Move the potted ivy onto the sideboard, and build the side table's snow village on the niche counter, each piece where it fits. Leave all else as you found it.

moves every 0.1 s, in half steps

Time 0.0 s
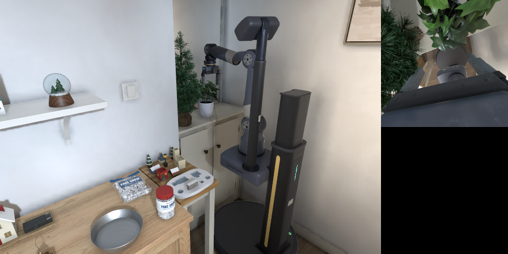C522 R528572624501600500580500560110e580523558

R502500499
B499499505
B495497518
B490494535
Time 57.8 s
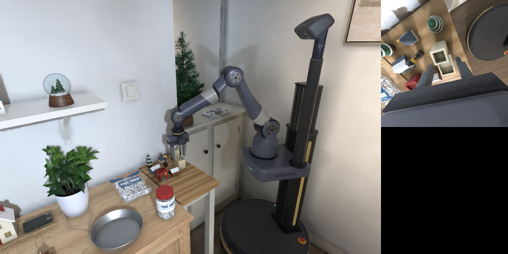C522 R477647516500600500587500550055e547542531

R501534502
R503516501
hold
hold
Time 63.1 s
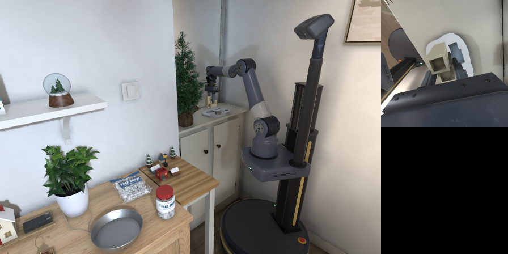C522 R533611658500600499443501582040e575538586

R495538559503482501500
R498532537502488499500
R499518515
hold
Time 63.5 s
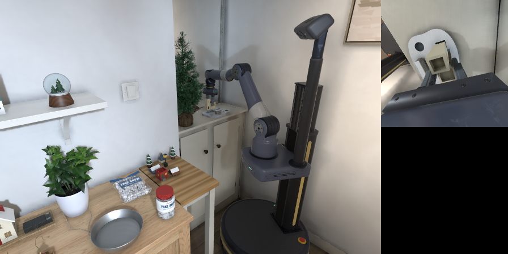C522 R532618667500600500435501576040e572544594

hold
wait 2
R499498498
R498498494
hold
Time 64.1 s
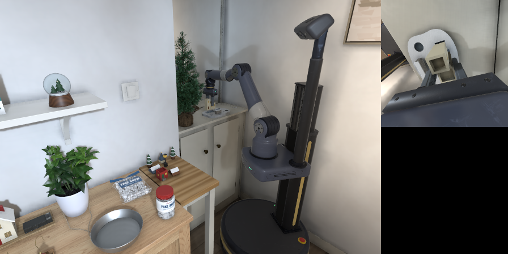C522 R532618667500600500435500576040e572544594

hold
hold
R502510499
R504522499499502503500
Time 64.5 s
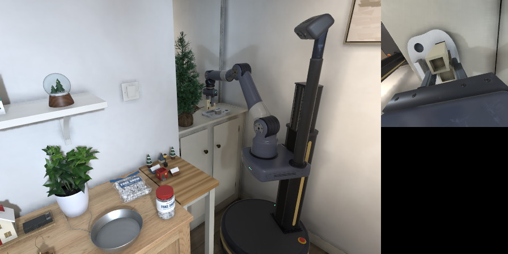C522 R532620667500600500435500576040e572544594

R504524499
R502518499
R499516498
R501516497
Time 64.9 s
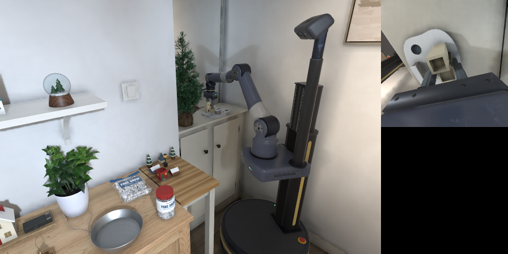C522 R532624667499600499435500576040e572545595

hold
hold
hold
R499500498500500500510
hold
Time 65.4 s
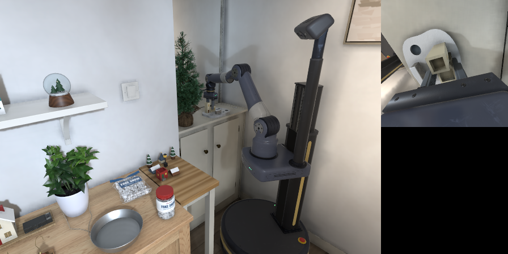C522 R532625667499600499435500576043e572545595

hold
R502498499
R502484499
R501458497
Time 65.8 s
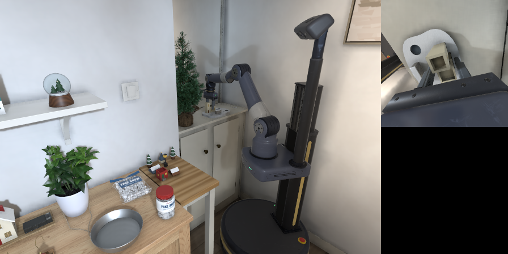C522 R532624667499600499435500576050e572545595

R501434497
R501422497
R501428491
R502442476
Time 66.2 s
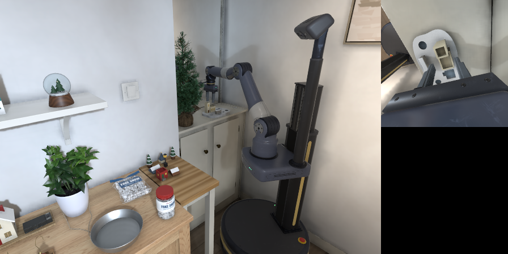C522 R532609666499600499435500576050e573542592

R507456449500498500500
R514464421
R523476403
R528486393500498500500
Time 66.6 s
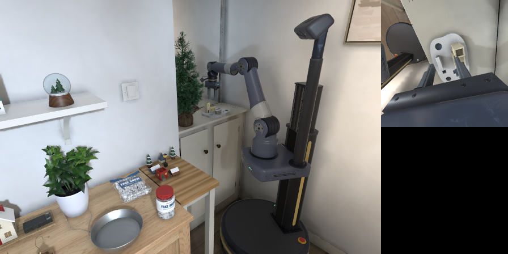C522 R535602651499600500435500576050e579533579

R530498394
R534508393
R535514394
R531520396
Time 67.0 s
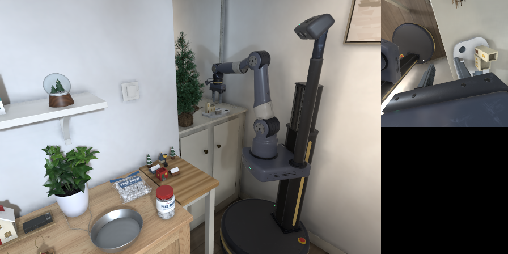C522 R542603628499600500434499575050e589525560

R524524394
R514528395
R503530395
R495530396497502499500
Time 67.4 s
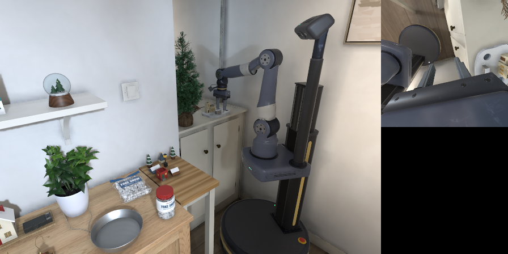C522 R545609605499600500434499575050e599522545

R486528395497504499503
R476526396498506501500
R465522396498506501500
R458518398498508501500
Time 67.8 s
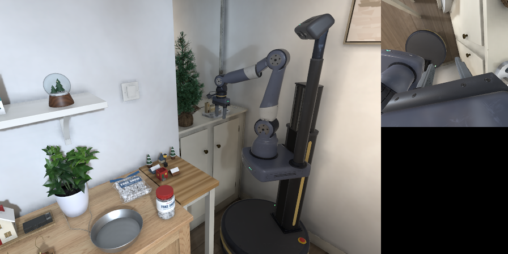C522 R540615582500600500437500578053e606522540

R454514400498508501500
R451508403498508501500
R447506404498506501500
R441502406498506501500
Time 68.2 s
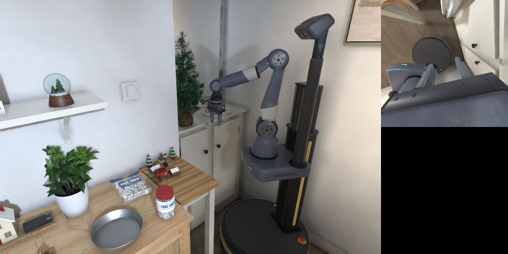C522 R530617561500600501441499581053e605522542

R433500407
R429498413
R423498415
R420498418
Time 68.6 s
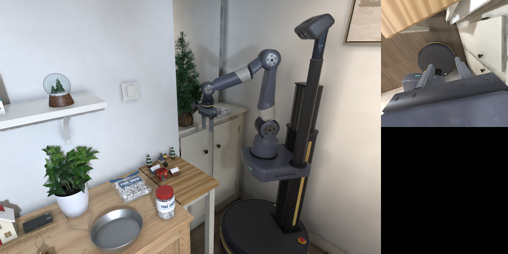C522 R516617541500600501443499582053e593523542

R417500421
R412504425496498501500
R412508429496496501500
R410512432498496501500
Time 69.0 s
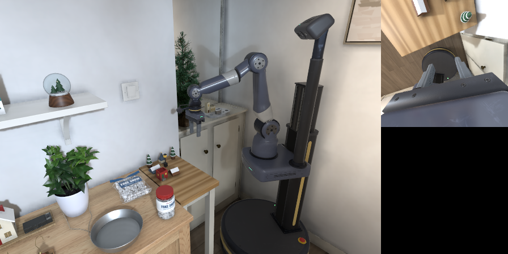C522 R498618525500600500442500581053e575526538

R409516434500494500500
R408522437498494501500
R414530435498494501500
R417536434499494503500
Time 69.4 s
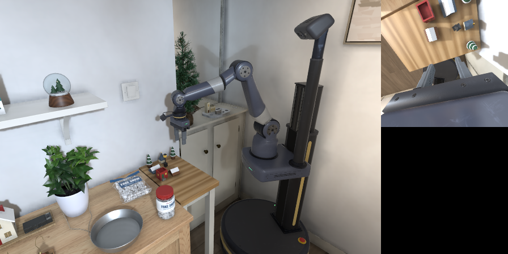C522 R479623510501600500438501579053e556536530

R425542433499494503500
R429548432499494503500
R438554433498494501500
R448558438498494501500
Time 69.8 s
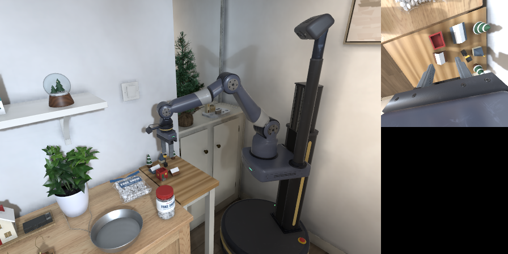C522 R464634496500600500435501576053e540549521

R461556448
R477546470501498502500
R489530487
R496514495
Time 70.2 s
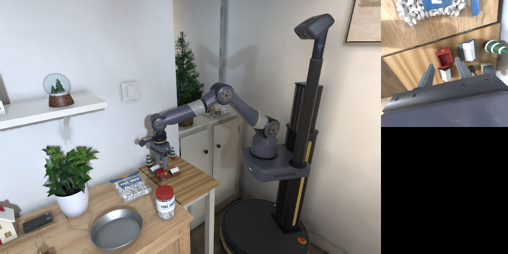C522 R458644488500600500433500574053e533559516

R500500500
hold
hold
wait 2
R502498506
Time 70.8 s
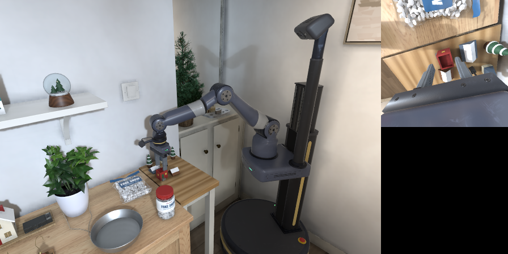C522 R457645487500600500433500574053e533559516

hold
hold
hold
R501520504
R501542504499498498500
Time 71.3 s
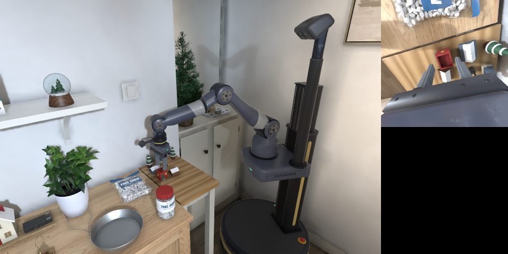C522 R457646488500600500433500574053e533559516

R501546504
R503534501
R503516501
hold
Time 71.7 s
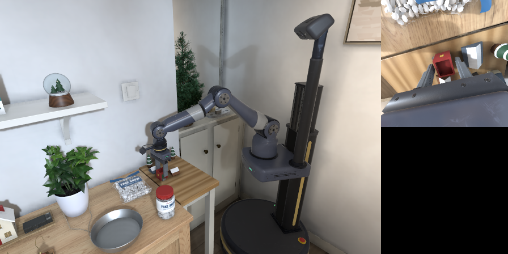C522 R458654488501600500433501574053e531562516

R501498502
R501498502500500500460
R501498502500500500460
R501498502500500500460
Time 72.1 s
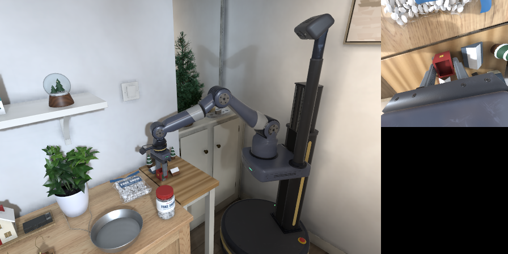C522 R457654488501600500433501574038e531563516

R503498501500500500462
R503496501
R503482501
R501464502
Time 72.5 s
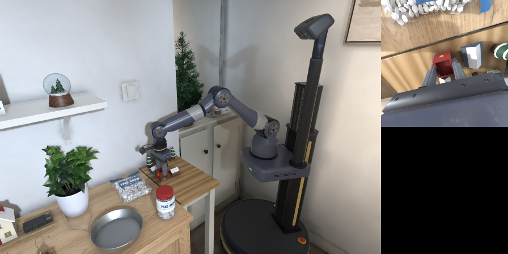C522 R458653488501600500433501574037e531562516

R501446502
R503436501
R503434501
R503438501
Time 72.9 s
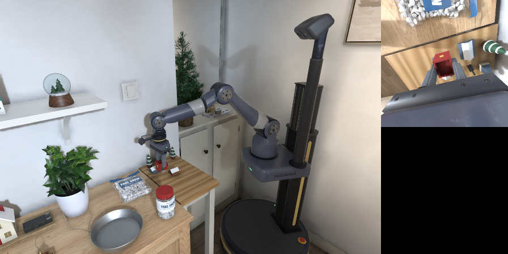C522 R457642488501600500433501574037e534558517

R501452502
R501466502
R503484501
R503494501
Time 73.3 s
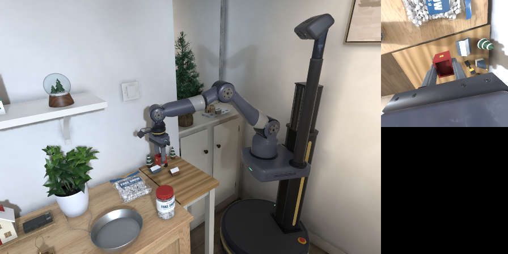C522 R457633488501600500433501574037e535556517

hold
hold
R507478514500502500500
R516458528
R531444546498502501500
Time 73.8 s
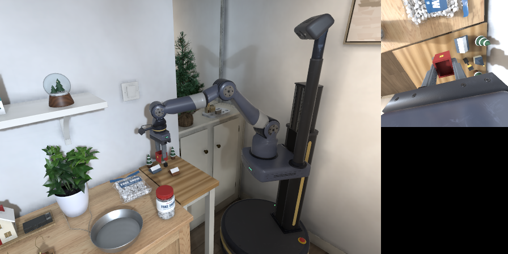C522 R459629491501600500433501575037e537553519

R545442561500504500500
R555440572500506500500
R562446574500506500500
R570452573
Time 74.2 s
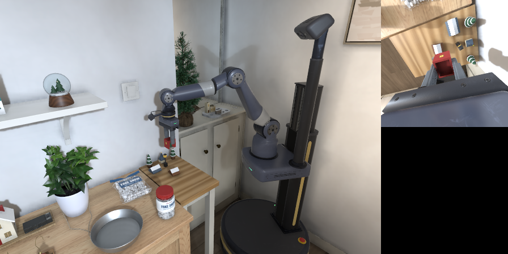C522 R468618503500600499436501577037e550540528

R576456573501504497500
R582462571501506497500
R585470568502506499500
R589476566502506499500
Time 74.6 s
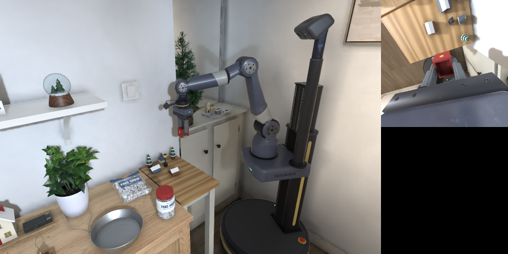C522 R487609520500600499439501579037e568529536

R588482564500506500500
R587488567499506498500
R588490569501506497500
R585494574502506499500
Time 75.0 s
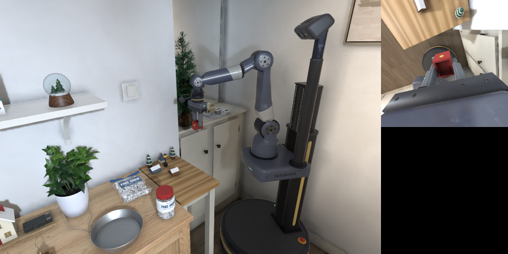C522 R506606534501600499443501582037e587523541

R582496575502508499500
R578498578500510500500
R576496583500510500500
R567494589502512499500
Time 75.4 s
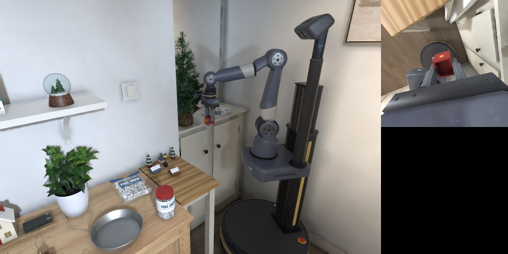C522 R523605551500600498448501585037e605522542

R560490591501512497500
R552486594501512497500
R548480600502512499500
R542476602502512499500
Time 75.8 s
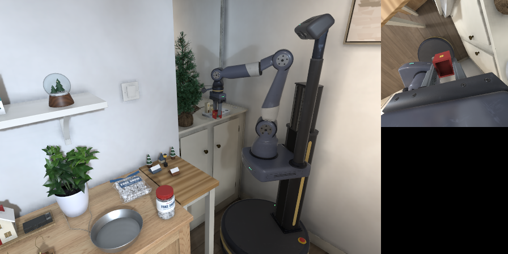C522 R536602571500600498456502590037e611523539

R539474605502512499500
R535472606502510499500
R532472603504508499500
R530474604
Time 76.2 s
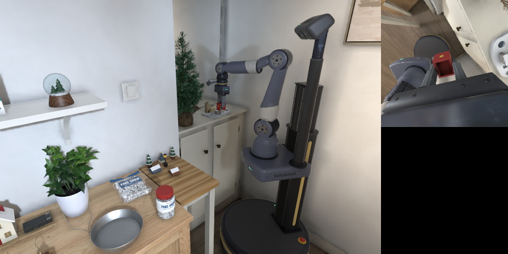C522 R544596593500600499463501593037e607523538

R527474607501502497500
R522478611499500498500
R515482609502496499500
R511488611502492499500
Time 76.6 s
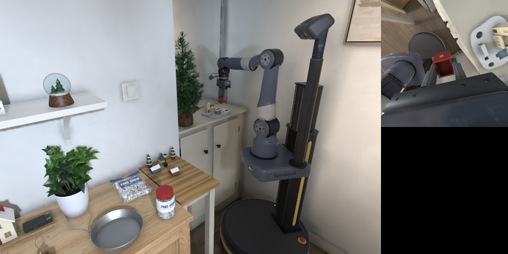C522 R549592615500600499463501593037e598523548

R508494612502490499500
R502502614502488499500
R495508612502486499500
R492518611500484500500
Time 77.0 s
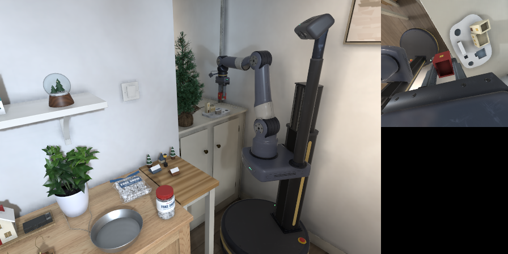C522 R550592640501600499454501589037e589526565

R491526607500484500500
R493536606503484501500
R496544603503484501500
R500552597502484499500
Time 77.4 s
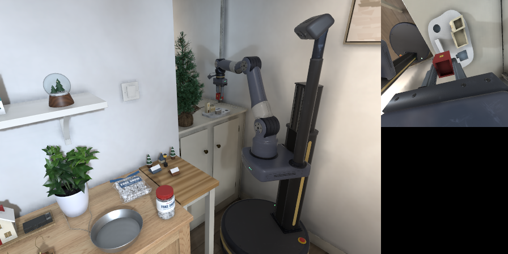C522 R549599662501600499444502583037e583535585

R502560590502484499500
R506566578503486501500
R507568563501488502500
R505558538
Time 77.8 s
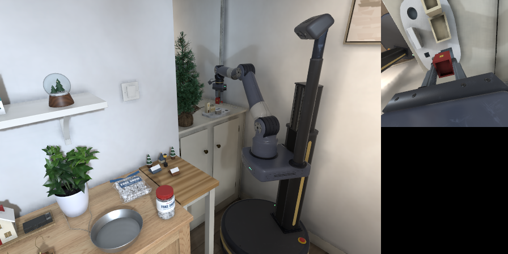C522 R551613679501600499436501576037e580547601

R502544516502496499500
R501522504
hold
hold
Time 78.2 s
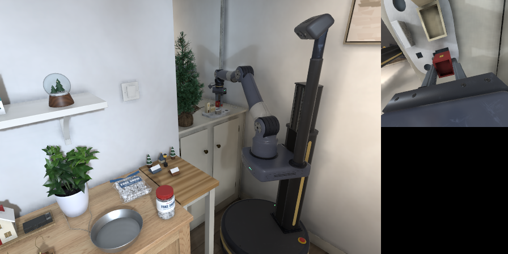C522 R551620682501600499434501575037e579549603

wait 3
R498500494
hold
R499498496
hold
hold
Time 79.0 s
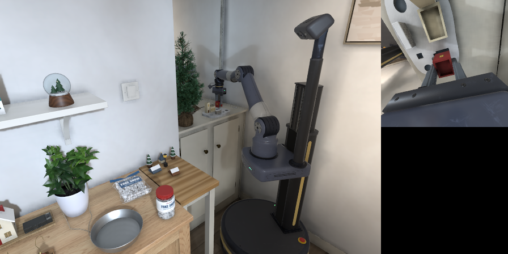C522 R551620681501600499434501575037e579549603

R501510496501502502500
R501522496501504504500
R501522497
R501518497
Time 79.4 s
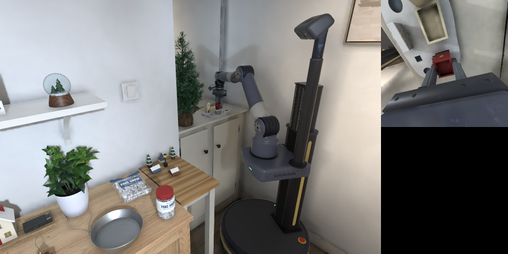C522 R551624681499600500436500577037e579548602

R501518497502500499500
R501514497
R499508498
hold
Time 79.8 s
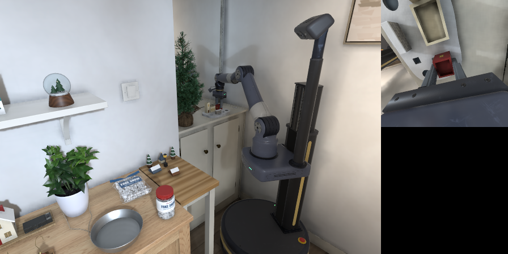C522 R551627681499600500436499577037e579549602

hold
R500498500500500500510
hold
R501498497
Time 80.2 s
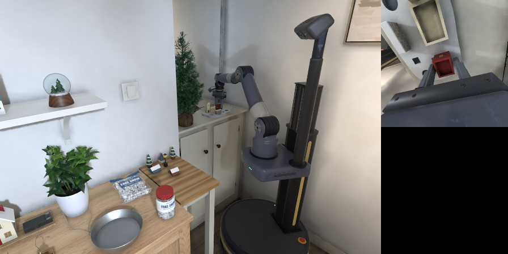C522 R551627681500600500436499577047e579549603

hold
R501494497
R499476498
R499456496
